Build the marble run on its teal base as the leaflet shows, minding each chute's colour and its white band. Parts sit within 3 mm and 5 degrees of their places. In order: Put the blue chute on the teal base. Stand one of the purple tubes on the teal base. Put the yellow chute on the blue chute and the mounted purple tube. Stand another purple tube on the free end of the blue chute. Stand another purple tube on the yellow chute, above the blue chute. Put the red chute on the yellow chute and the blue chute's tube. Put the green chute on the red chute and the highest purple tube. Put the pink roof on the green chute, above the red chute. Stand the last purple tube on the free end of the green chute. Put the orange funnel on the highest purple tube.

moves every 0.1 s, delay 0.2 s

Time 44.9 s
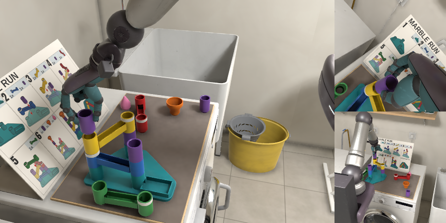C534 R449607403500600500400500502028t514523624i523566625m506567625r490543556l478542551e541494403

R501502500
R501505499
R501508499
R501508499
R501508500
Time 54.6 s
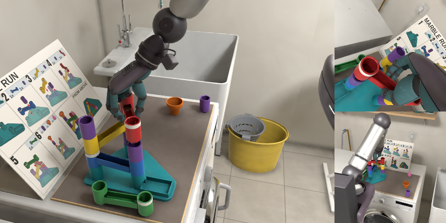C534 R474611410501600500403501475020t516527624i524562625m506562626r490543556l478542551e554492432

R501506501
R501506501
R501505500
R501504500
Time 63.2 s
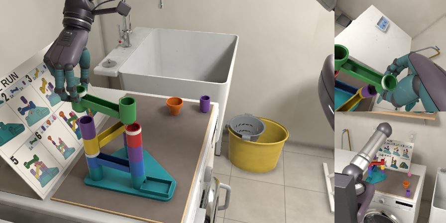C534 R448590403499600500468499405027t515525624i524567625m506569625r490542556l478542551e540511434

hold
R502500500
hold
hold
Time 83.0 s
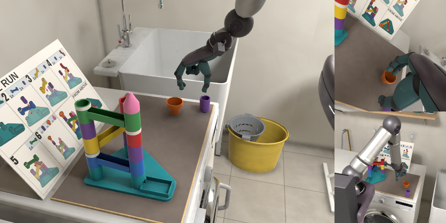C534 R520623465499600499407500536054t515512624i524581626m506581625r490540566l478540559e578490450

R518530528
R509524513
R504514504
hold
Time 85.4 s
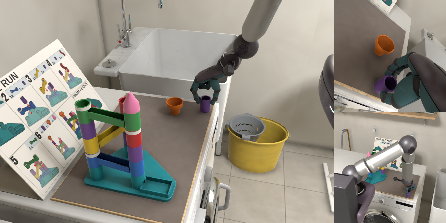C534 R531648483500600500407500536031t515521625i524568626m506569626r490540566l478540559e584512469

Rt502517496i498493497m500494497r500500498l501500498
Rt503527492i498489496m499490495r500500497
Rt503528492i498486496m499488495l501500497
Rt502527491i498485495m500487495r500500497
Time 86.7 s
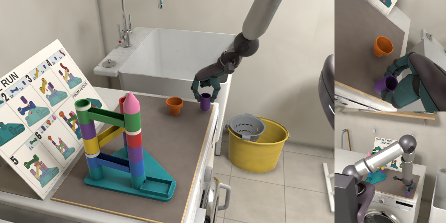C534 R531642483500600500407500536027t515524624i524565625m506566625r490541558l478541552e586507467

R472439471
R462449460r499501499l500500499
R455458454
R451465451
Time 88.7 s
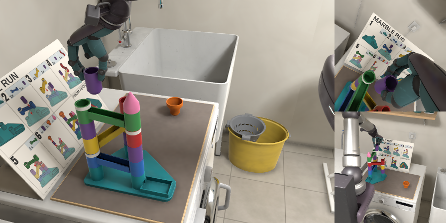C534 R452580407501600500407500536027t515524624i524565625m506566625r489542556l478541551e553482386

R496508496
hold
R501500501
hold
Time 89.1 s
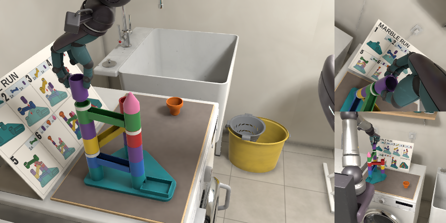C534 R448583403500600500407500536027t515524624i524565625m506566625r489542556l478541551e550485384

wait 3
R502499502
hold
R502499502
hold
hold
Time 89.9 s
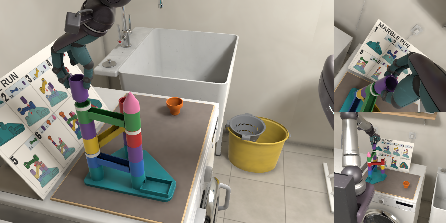C534 R448583403500600500407500536027t515524624i524565625m506566625r489542556l478541551e550485384

R502502502
R502505502
R502508502
R501508501
R501508501
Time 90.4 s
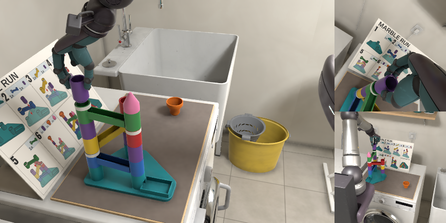C534 R449584404500600500407500536027t515524624i524565625m506566625r489542556l478541551e550485384

R502508501
R502509501
R503510501
R503512501
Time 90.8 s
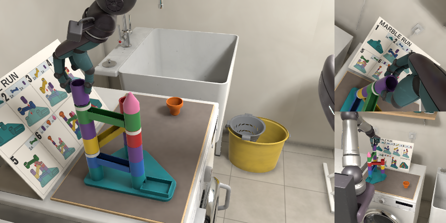C534 R448586404500600500407500536027t515523624i524565625m506566625r489542556l478541551e549486384

hold
R503505501t504528491m500488496r500501499
R502502501
R502501501
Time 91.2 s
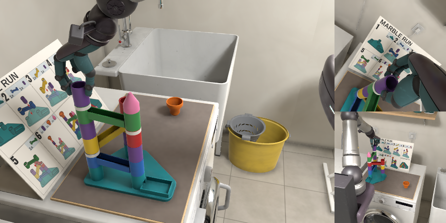C534 R448588404500600500407499536027t515523624i524565625m506566625r489542556l478541551e548487384

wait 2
Rt503521494i498489497m500491497
R502501501t501507499i499496499m500497499
R502500501t500499500i500501500m500501500
Rt500497500i500503500m500503500
R502499501t500496500i500505500m500505500
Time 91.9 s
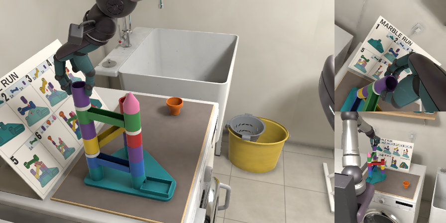C534 R448588404500600500407500536028t515523624i524565625m506566625r490543556l478541551e548487384

R502496501t500485500i500519500m500518500r500498504l501499504
R502482501t500480500i500525500m500524500r500499504l500499503
R503467502t500484500i500519500m500518500r500498507l501498505
R509455511t500493500l500499503
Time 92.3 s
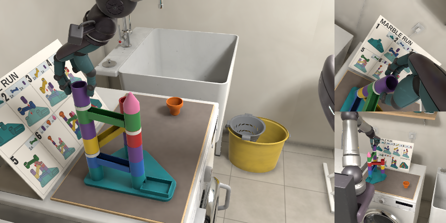C534 R449588404500600500407500536043t515516624i524574626m506575625r490542557l478541551e548487384

R518455524r500500503l500500503
R528479539r500500502l500500503
R535509548i499500500r500500502l501500502
R539533552r500500502
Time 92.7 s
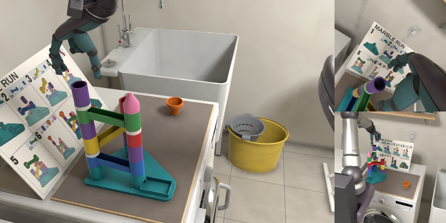C534 R451575407500600500407500536076t515501624i524593626m506592625r490541563l478540556e555481387

R539543553r500500502l501500501
R539546552
R539546552
R539546552
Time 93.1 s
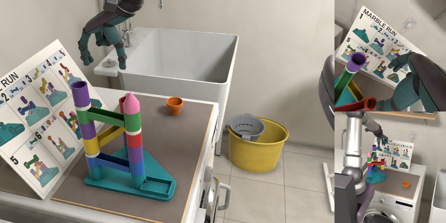C534 R465584426500600500407500536076t515501624i523593626m506592625r490541566l479539559e559478401

R539546552
R539547551
R538546551
R538546551
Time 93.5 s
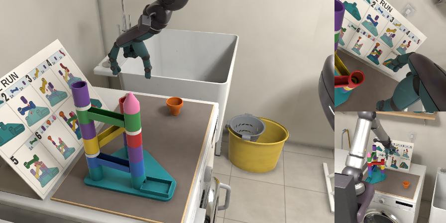C534 R476598442500600500407500536076t515501624i523593626m506592625r490541566l479539559e559481414

R538546551
R539546551
R538546550
R535543546
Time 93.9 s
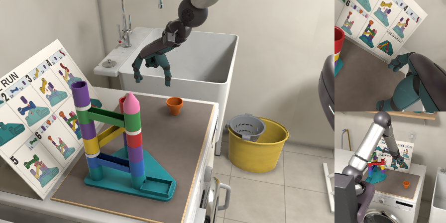C534 R491617461501600500407500536076t515501624i523593626m506592625r490541566l479539559e563492442

R530541540
R521536527
R513530516
R506519506
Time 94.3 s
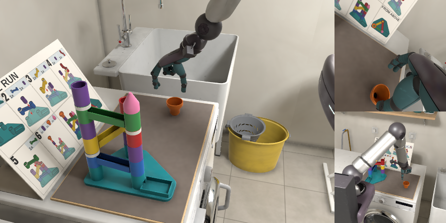C534 R501630476501600500407500536076t515501624i523593626m506592625r490541566l479539559e569501456

hold
hold
hold
hold
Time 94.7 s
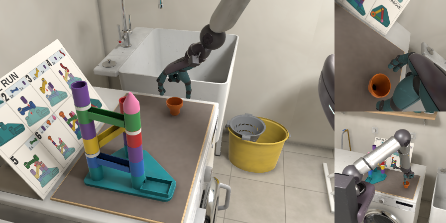C534 R505638480500600500407500536076t515501624i523593626m506592625r490541566l479539559e571509462

hold
R500499498
R500499497
hold
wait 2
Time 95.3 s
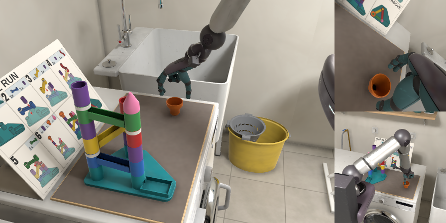C534 R504638480500600500407500536076t515501624i523593626m506592625r490541566l479539559e571508462

R500506499t500504500i500496500m500495500
R500512499
R500518499t500504500m500495500
R500518499t500504500i500496500m500495500
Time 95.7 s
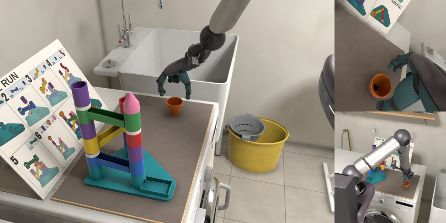C534 R504639479500600500407500536072t515503625i523590626m506590625r490541566l479539559e570509462

R501515499500501500500t500504500m500495500
R501511499t500504500i500496500m500495500
Rt500504500i500496500m500495500
Rt500504500i500496500m500495500
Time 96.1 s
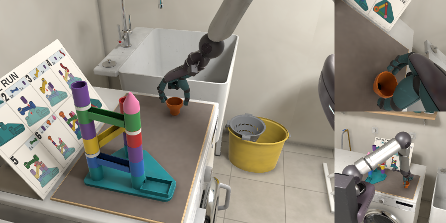C534 R504646479500600500407500536061t515508624i523585626m506583625r490541566l479539559e567514463

Rt500504500i500496500m500495500
Rt500499500i500496500m500499500
Ri500495500
Ri500495500
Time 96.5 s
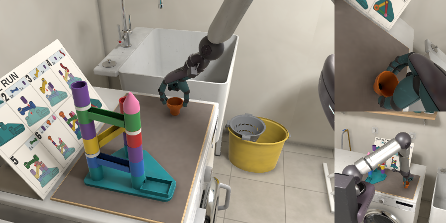C534 R504646479500600500407500537054t515511625i523581626m506579626r490541566l479539559e567515463

Ri500495500
Rt500507499i500498499m500497499r500500499
Rt501517499i500495499m500493499r500500497l500500498
Rt502525496i499491498m500489497
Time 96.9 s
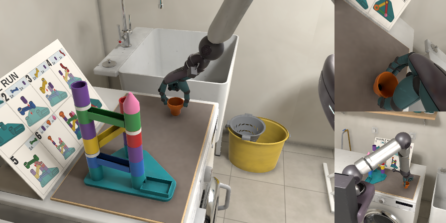C534 R504646479500600500407500537053t515509624i523577626m506578625r490541566l479539559e567515463

Ri499489498m500489497r500500497l501500497
Rt502524496i499487498m500487497r500500497
R501498499l501501498
Rr500500497l500500498
Rl500500498
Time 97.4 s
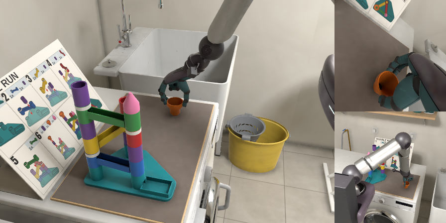C534 R504646479500600500407500537050t515512624i524577625m506578625r490540562l479539556e567515463

hold
Rr500501497l500501498
R500497499
R498485496
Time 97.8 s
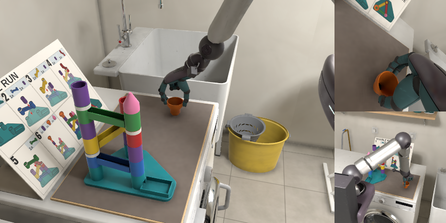C534 R504646479500600500407500537050t515512624i524577625m506577625r490541559l479540553e567514463

R494471490r500501498l500501499
R484458477
R475451463
R468448454
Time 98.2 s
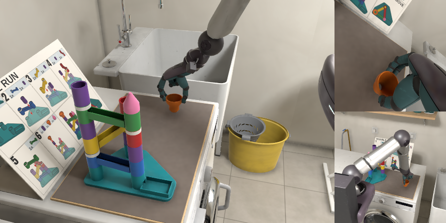C534 R503640478500600500407500537050t515512624i524577625m506577625r490542557l478541552e567511461

R466447451
R467446452
R467446452
R467446452
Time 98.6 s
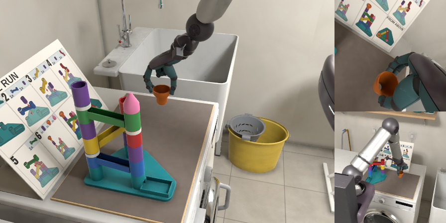C534 R492623463500600500407500537050t515512624i524577625m506577625r490542556l478541551e560496444

R466447451
R466447452
R466447452
R467447452
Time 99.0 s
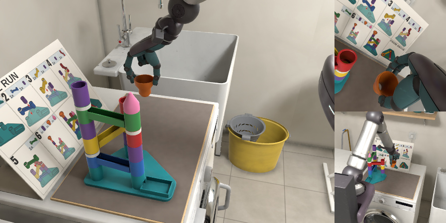C534 R480604446500600500407500537050t515512624i524577625m506577625r490542556l478541551e557484422

R467446452
R467446453e506492459
R466447453
R467447453
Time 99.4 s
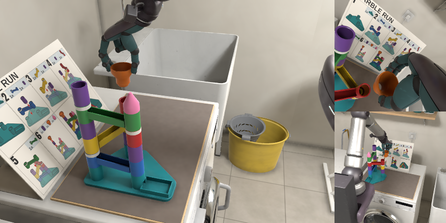C534 R468586429500600500407500537050t515512624i524577625m506577625r490542556l478541551e558478402

R467449453
R469459455
R472475460
R480497472
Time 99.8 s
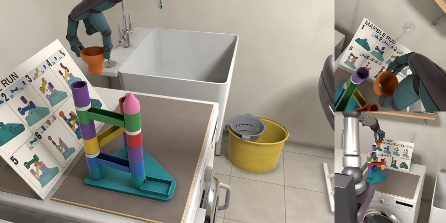C534 R455568413500600500407500537050t515512624i524577625m506577625r490542556l478541551e560477391

R489513485
R498515496
R501509500
hold
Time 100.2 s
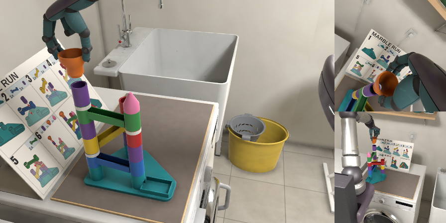C534 R448567403501600500407501537050t515512624i524577625m506577625r490542556l478541551e556480385

hold
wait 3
R502499502
R503499503
hold
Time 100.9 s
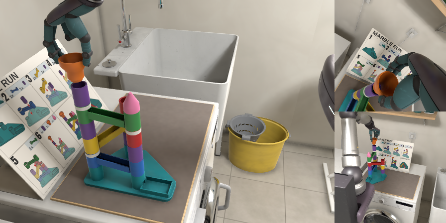C534 R448569403500600500407500537050t515512624i524577625m506577625r490542556l478541551e555481385

hold
hold
hold
R501503500501499500500
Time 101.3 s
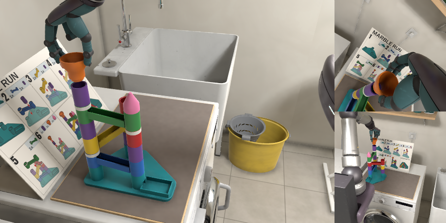C534 R449569404500600500407500537050t515512624i524577625m506577625r490542556l478541551e556480385

R500507500502499499500
R501510500
R501510501
R502509502501500500500
R502508502
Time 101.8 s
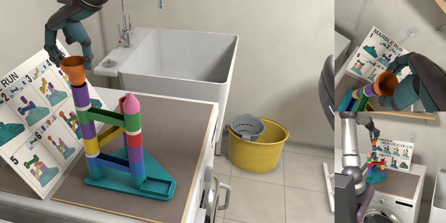C534 R448572403502600502407501536050t515512624i524577625m506577625r490542556l478541551e554482384

R501507501
R502507501t503524496i498487498r500501500l500500499
R502503501
R502502501
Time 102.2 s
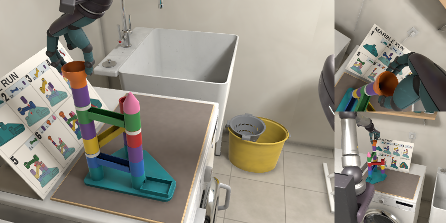C534 R448574404501600503407500536050t515512624i524577625m506577625r490542556l478542551e553482383

hold
hold
R502501501t501522497i498489498m500489497
R502500501t500510499i499495499m500495499
Rt500499500i500501500m500501500
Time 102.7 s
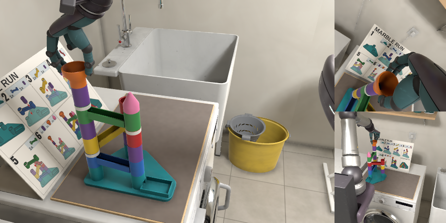C534 R449574404501600503407500536050t516512624i523577625m506577625r490543556l478541551e553482383

R502499501t500498500i500503500m500503500
Rt500496500i500504500m500504500
R502496502t500489500i500514500m500514500r500498502l500499501
R503485506t499484500i500518500m500519500r500499504l501498505
R506475513t499489500m500515500l501499504
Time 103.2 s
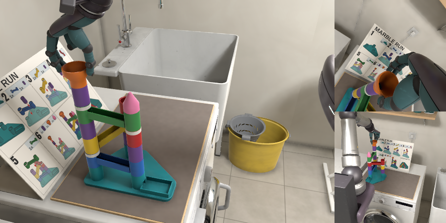C534 R449574404502600503407500536058t516508624i523581625m506581625r490543556l478541551e553482383

R513474532499500501500i500507500r500499506l501499506
R520482550498500501500
R524491560r500499505l500499504
R523496558498500501500r500500502l500500502
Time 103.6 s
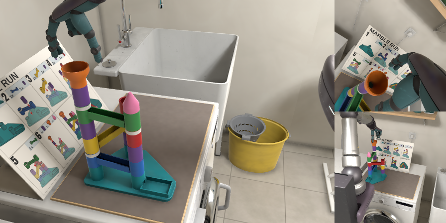C534 R451567410501600502407500536089t515495624i523598625m506598625r490541562l479539557e556480386

R519499546r500500502
R514499534
R509500520
hold
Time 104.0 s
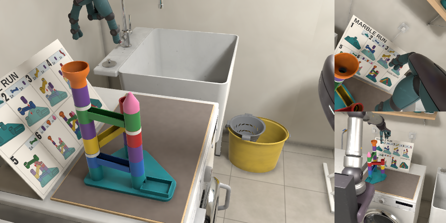C534 R458566428500600500407500536089t515495624i524599626m506599625r490540566l479539559e561476398

hold
R501499500
hold
hold
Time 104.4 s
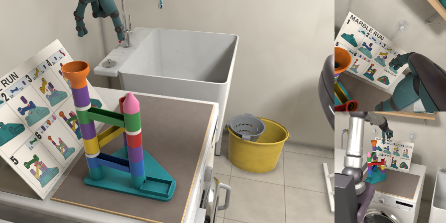C534 R459566432500600500407500536089t515495624i524599626m506599625r490540566l479539559e562476400

hold
hold
hold
hold
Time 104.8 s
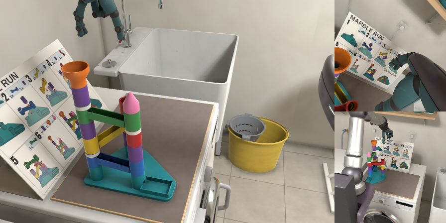C534 R459566432500600500407500536089t515495624i524599626m506599625r490540566l479539559e562476400

hold
hold
hold
hold
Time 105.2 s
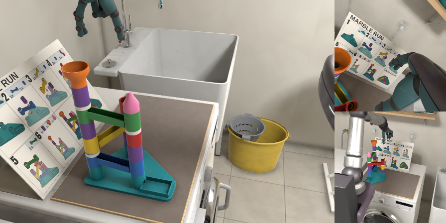C534 R459566432500600500407500536089t515495624i524599626m506599625r490540566l479539559e562476400

done
